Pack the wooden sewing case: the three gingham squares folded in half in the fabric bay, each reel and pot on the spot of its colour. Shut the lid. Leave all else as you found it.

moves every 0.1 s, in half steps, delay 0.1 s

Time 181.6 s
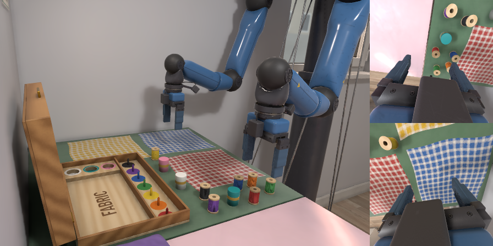C517 R494582510500600500452500588094e554541559 L554576411500600500452500588094e609542464

hold
R512500501
R528500504
R548502505501500498500
R566504508
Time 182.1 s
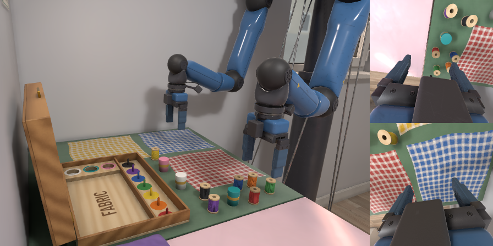C517 R499582511500600500452500588094e558543561 L554576411500600500452500588094e609542464

R578504511501500496500
R582504511
R582504511503500497500
R582504511503500497500
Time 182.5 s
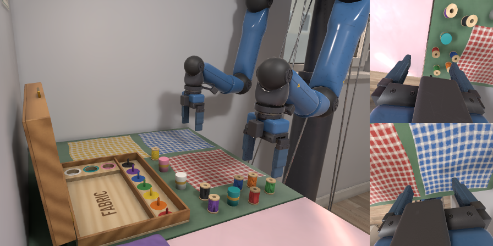C517 R517583513502600502452500588094e569546568 L554576411500600500452500588094e609542464

R583506509501500496500
R585506509501500496500
R584506511501500496500
R582506511501500496500
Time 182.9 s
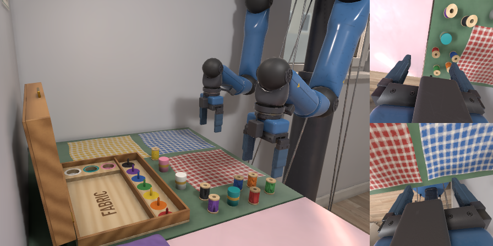C517 R533584515504600503452500588094e576547574 L554576411500600500452500588094e609542464

R576504509501500496500
R568504509501500496500
R554502507
R540500505
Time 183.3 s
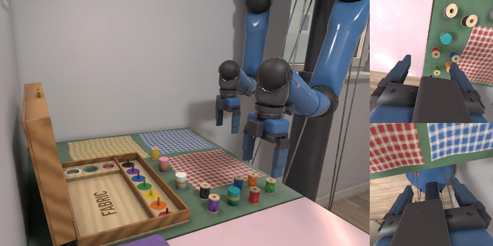C517 R551585518506600503452500588094e582547584 L554576411500600500452500588094e609542464

R524500503501500498500
hold
R500500500501500498500
hold
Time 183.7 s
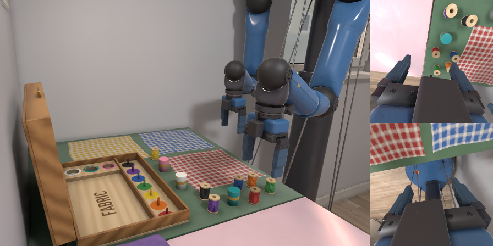C517 R554585518507600504452500588094e583547586 L554576411500600500452500588094e609542464

R500500500
hold
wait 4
B504500500
B511500500
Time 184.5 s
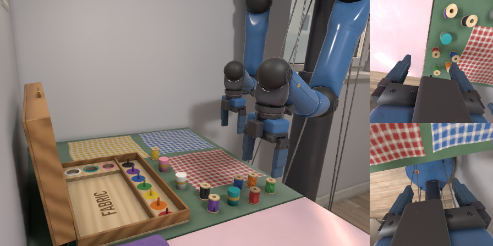C517 R553585518507600504452500588094e582547585 L554576411500600500452500588094e608542463

L498500499 B518500500
B524500500
B529500500
B532500500
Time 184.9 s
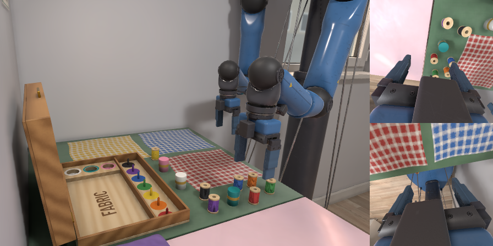C517 R544585513507600504452500588094e573547581 L545576406500600500452500588094e600542459

B534500500
R502498501 B536500500
B536500500
B534500500
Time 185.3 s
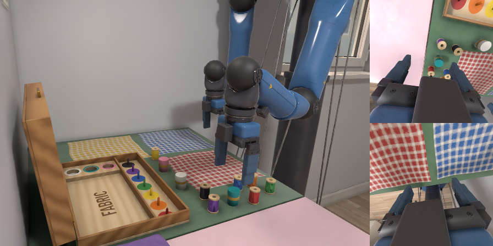C517 R531585506507600504452500588094e559547573 L531576399500600500452500588094e586542451

B530500500
B526500500
B520500500
B514500500
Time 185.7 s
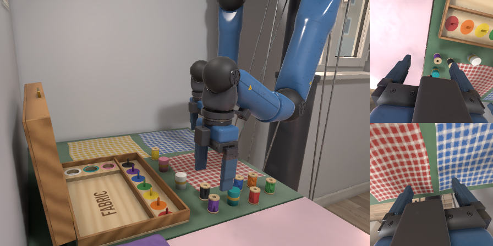C517 R521585500507600504452500588094e551547568 L521576393500600500452500588094e577542446

B507500500
hold
hold
R502500501499506502460 L504502507500506500460
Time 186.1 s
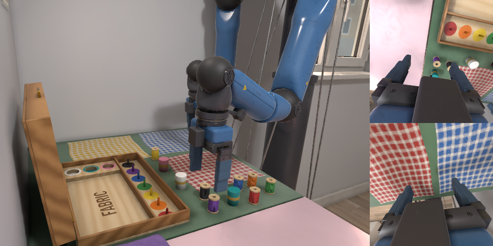C517 R519585499507600504452500588094e548547567 L519576392500600500452500588094e574542445

R499502498499512502460 L505510512500512500460
R498504493499518504460 L503516518500518500460
R498504493499524504500 L506520522500524500460
R500504494498526506460 L509520526500526500464
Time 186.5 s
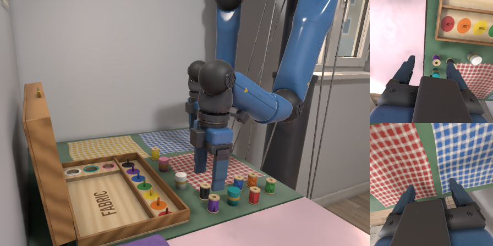C517 R519586498505600503462499593076e548547567 L520578395500600500462500593069e576543447

R502504494498526506471 L511520528500528500500
R502506494496528505500 L511518528500528500500
R500506494496528505500 L512516530500528500500
R498504493499528504500 L512512532500528500500
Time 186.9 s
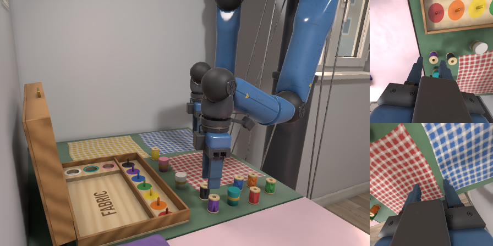C517 R519587497501600500485500599043e548547568 L523583402500600500485500599040e581545453

R498504493499528502500 L512508532500528500500
R500504492500528500500 L514506533500528500500
R502502492500528500500 L513506535500528500500
R500502494500528500500 L514506537500528500500
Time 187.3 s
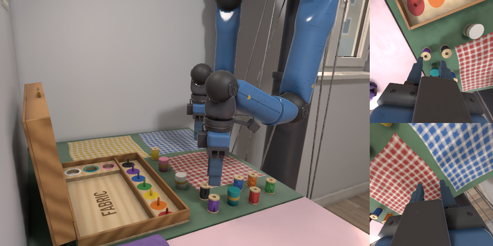C517 R518588495500600500507500600040e547547567 L525585410500600500507500600040e586546458

R500502494500528500500 L516504540500528500500
R500502492500528500500 L516502540502528501500
R500502492500528500500 L516502540502528501500
R500502492500528500500 L517502542500528500500
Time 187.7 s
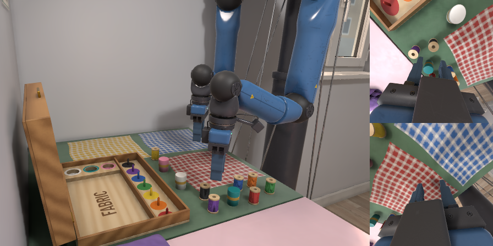C517 R518588493500600500529500596040e547547566 L529585419500600500529500596040e592547463

R500502494500528500500 L517502542500528500500
R500504494500528500500 L518502540500528500500
R500504494500528500500 L518504540500528500500
R500504494500528500500 L516504540500528500500
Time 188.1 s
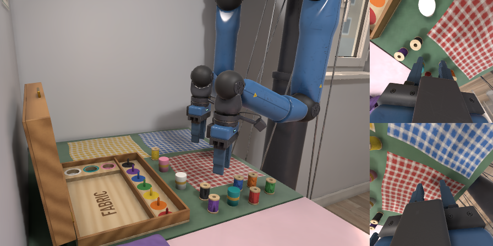C517 R518589492500600500549500587040e546547564 L533586428500600499549501587040e599547468

R500504494498528499500 L516504540500528500500
R502506494498526499500 L516506540502528501500
R502506494500528500500 L516506540502528501500
R500506494500528500500 L516506538500528500500
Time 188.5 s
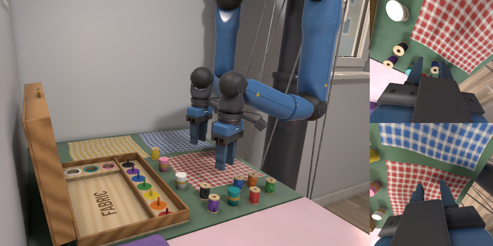C517 R518591490500600500566500575040e546547564 L536587437499600500566500575040e606547470

R500510494500528500500 L515510535500528500500
R499516496500528500500 L516518533501526498500
R501522496500526500500 L514528531500526500500
R501536498500524500500 L511548526500526500500
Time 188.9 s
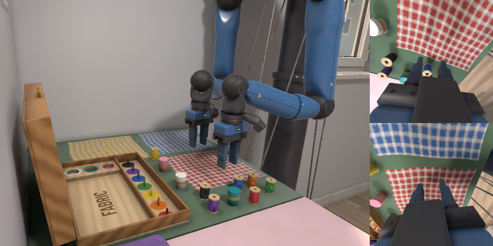C517 R518594489500600500581500559040e546547563 L539591444500600499581500559040e613545472

R501546498500522500500 L509560521502522501500
R501540498500516500500 L508552517502516501500
R501528498500510500500 L505536512500510500500
R500514500 L502520507
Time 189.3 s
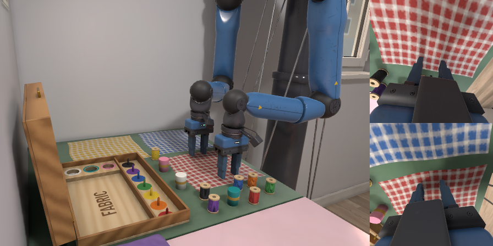C517 R518602489500600500587500549040e546547564 L541602448500600500587500549040e617545472

L501506502
hold
hold
R500500500
R498504499 L500504500
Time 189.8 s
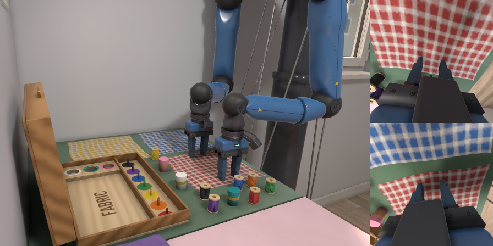C517 R518603489500600500588500548040e546547564 L541603448500600500588500548040e617545472

R496508499 L500508500
R496510499500502500500 L500510500
hold
R496508499500500500500 L500508500
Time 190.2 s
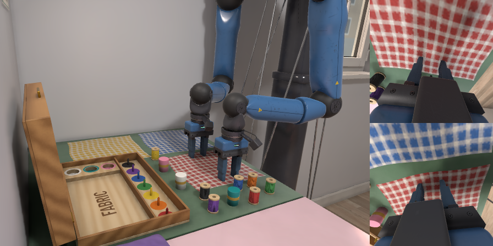C517 R518603489500600500588500547039e546547563 L541603448500600500588500548040e617545472

R496506499
L500506500
hold
R496504499
L500504500
hold
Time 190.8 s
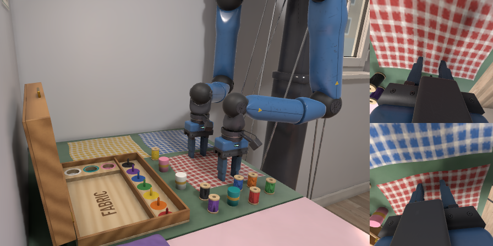C517 R518603489500600500588500548040e546547563 L541603448500600500588500548040e617545472

hold
R498504499500500500490 L500504500500502500490
R498504499500500500490 L500506500500502500490
R498504499500500500490 L500506500500500500490
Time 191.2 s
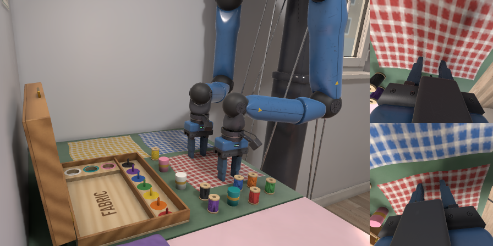C517 R518603489500600500588500548040e546547563 L541603448500600500588500547040e617545472

R498504499500500500490
R500504500500500500490 L500504500500500500490
R500504500500500500490 L501504498500500500490
R500506500500500500490 L501504498500500500490
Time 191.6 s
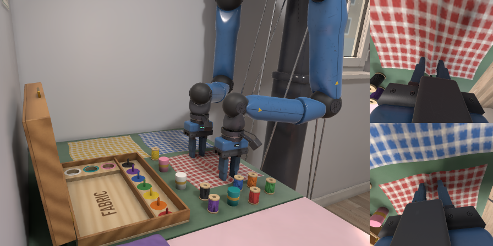C517 R518603489500600500588500548020e546547563 L541603448500600500588500547022e617545472

R500504500500500500490 L500504500500500500490
R500504500500500500492 L500504500500500500490
R498504499500500500495 L500504500500500500494
L500506500500500500495
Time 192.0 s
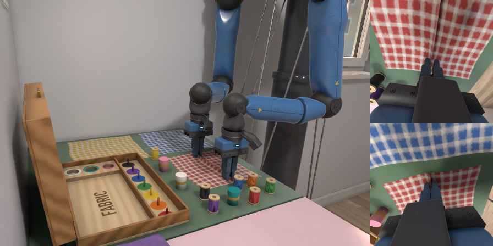C517 R518603489500600500588500547006e546547563 L541603448500600500588500547009e617545472

R500506500500500500495 L500504500
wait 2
R500504500
L500506500
hold
L500504500
R500506500
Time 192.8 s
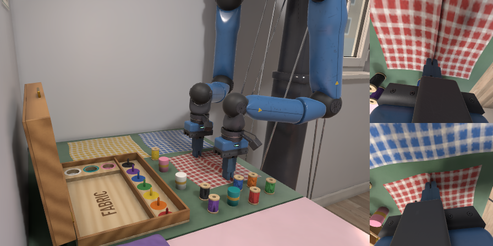C517 R518603488500600500588500547002e546547563 L541603448500600500588500547002e617545472

hold
hold
hold
R500504500
hold
hold
R500506500
hold
hold
R500504500
L502506501
hold
R500506500 L500504500
hold
hold
R499504502
hold
hold
R500506500
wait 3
L502506501
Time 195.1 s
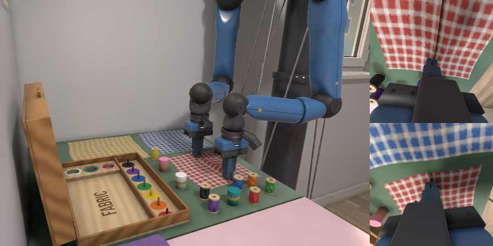C517 R518603488500600500588500547002e546547563 L541603448500600500588500547002e617545472

hold
L500504500
hold
hold
R500504500
hold
R500506500 L502506501
hold
L500504500
hold
hold
L500506500
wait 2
R500504500 L502504501
hold
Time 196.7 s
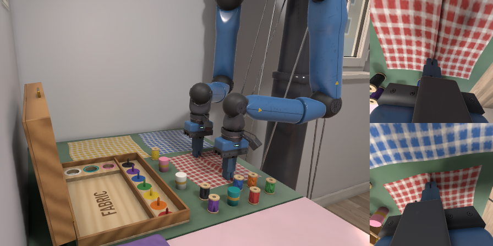C517 R518603488500600500588500547002e546547563 L541603448500600500588500547002e617545472

hold
R499492502 L500492500
R499480502 L500480500
R500464500 L498464499
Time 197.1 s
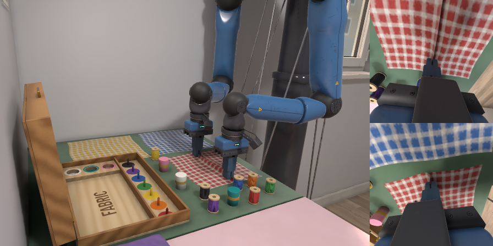C517 R518601489500600499588500547002e546547564 L541601448500600500588500547002e617545472

R500454500 L500454500
R498448499 L499448498
R498448499 L497448497
R495446496498500506500 L495446496496498505500
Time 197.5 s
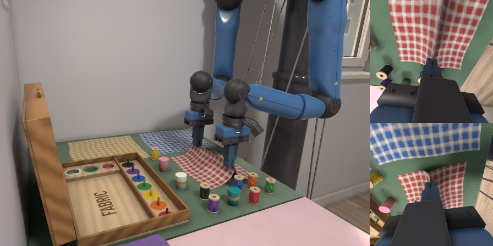C517 R518590488500600499588501547002e545547562 L541590448500600500588500547002e616545472

R491446495494500513500 L491444495492498512500
R489446495493500517500 L488446492491500516500
R485446494491500518500 L484448491491500516500
R482452491491500516500 L480452488492500514500
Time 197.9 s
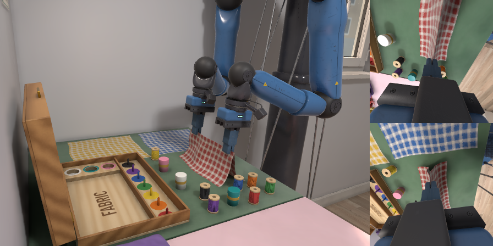C517 R515578487488599493587513547002e545547562 L538578446489599494587513548002e617545472

R480458488494500513500 L477458487492500514500
R473462484494500513500 L471462484492500512500
R467464478494500513500 L467464478495500511500
R461466475495500511500 L461466475495500511500
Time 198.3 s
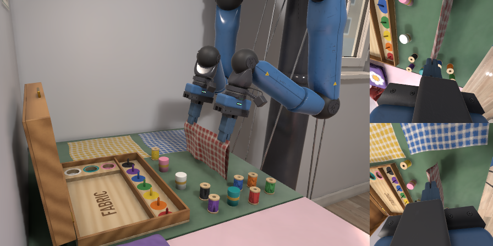C517 R509569484479597489585524546002e544547558 L532569443479597489585524547002e613546471

R458470474495500511500 L458470472493500510500
R459476474495500509500 L458474472493500509500
R461480475495500509500 L461480475496500507500
R471486479496500507500 L468486481496500507500
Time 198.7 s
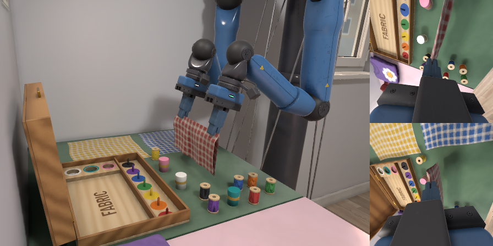C517 R500564478472595485583532545002e541547552 L523564437473595485583531546002e605547468

R479490486496500505500 L479492486
L490494493
R498498499 L498498499499500502500
L500500500
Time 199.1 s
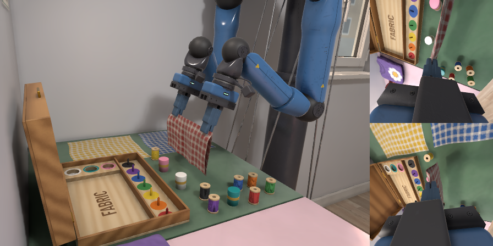C517 R498562476470594484583534545002e541547550 L520562435470594484583534545002e602547468

R500500500
hold
hold
R498500499
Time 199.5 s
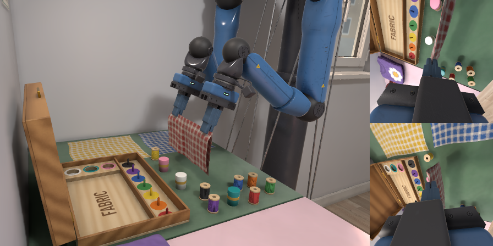C517 R498562476470594484583534545002e541547550 L520562435470594484582534545002e602547468

hold
R500500500
hold
hold
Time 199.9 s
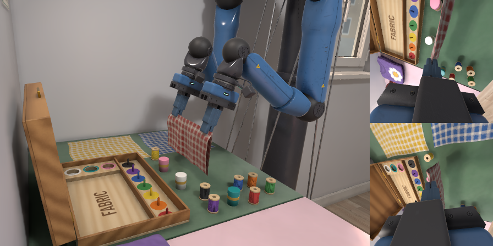C517 R497563476470594484583534545002e540547550 L520562435470594484582534545002e602547468

R500500500
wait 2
R489496489 L489496489
R475492476499500502500 L475492476499500502500
R462488464499500504500 L462488464499500504500
R453488454498500506500 L452486455496500505500
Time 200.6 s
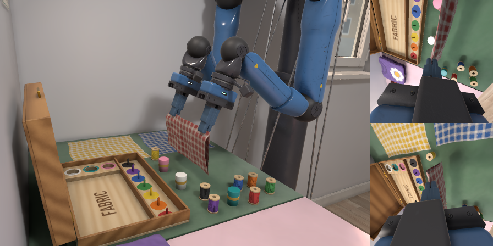C517 R494561472469594484582535545002e538546544 L516561431469594483582535545002e596547466

R448488448496500505500 L448490450496500505500
R446492448496500505500 L447492446496500505500
R447494446496498505500 L447494444496500505500
R449498444496498505500 L449498444496500505500
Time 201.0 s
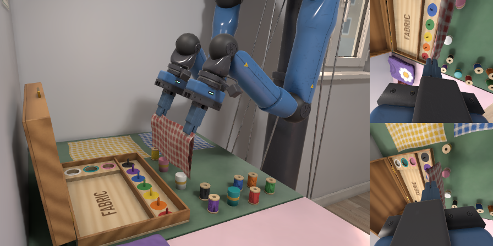C517 R482560461466592482581539544002e532542534 L504559420466592481581539544002e585546460

R450500442496500505500 L448500442496500505500
R450500442496500505500 L448500442496500505500
R448500442496500505500 L447500444496500505500
R447500444496500505500 L449500446498500506500
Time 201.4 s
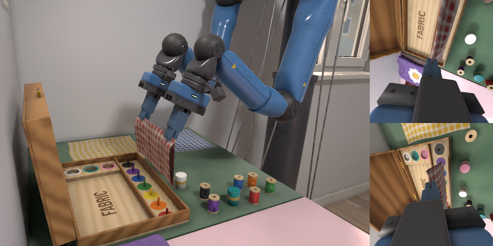C517 R471560448463591480580542544002e525537523 L493559407463590480580543543002e575544453

R446500448496500505500 L446500448498500506500
R443500451496500505500 L443500451497500503500
R441502450496500505500 L441500452497500503500
R439504452 L439502452496500505500
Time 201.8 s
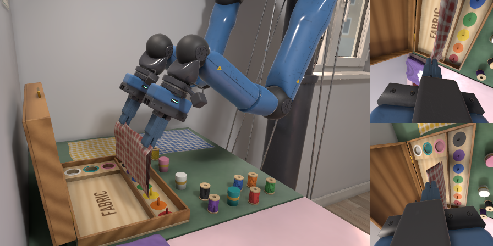C517 R460560437460589479578545543002e520532516 L482560397460589479579545542002e567541448

R438504454497500503500 L438506454
R438506454496500505500 L438506456497500503500
R439510458 L437508459496500505500
R442512463497498503500 L439512464
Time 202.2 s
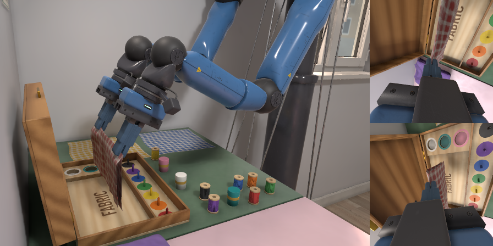C517 R444562425457587477577548542002e510520505 L467561385458588477577548541002e554533439

R448518469 L448518471499500504500
R457524475 L456524479
R469524483 L469524485
R480520488 L479520492
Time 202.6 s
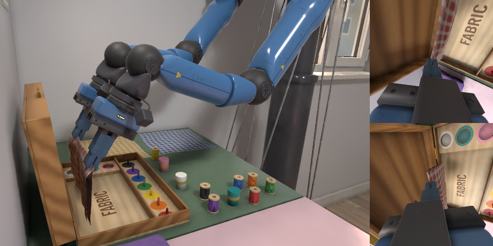C517 R433566419456587476576550542002e503509499 L456566378456587476576550541002e548527434

R491518495 L490518497
R498518499 L498518499
R502524501 L501524502
R504526501 L501528502
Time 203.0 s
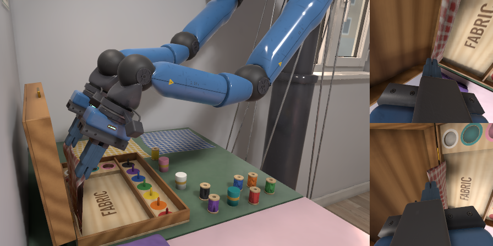C517 R432571418456587476576550542002e501506497 L454570377456587476576550541002e547526434

R511526505 L510524507
R520524512 L520522510
R527520516 L527520514
R531518517 L531518517
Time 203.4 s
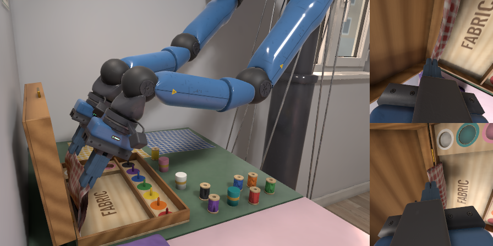C517 R434576420457587476576550542002e504511500 L457576379456587476576550541002e551530436

R529520514 L529520516501500498500
R525524513502500499500 L525524513501500496500
R523526513503500497500 L523524513
R523526513 L523526513502500499500
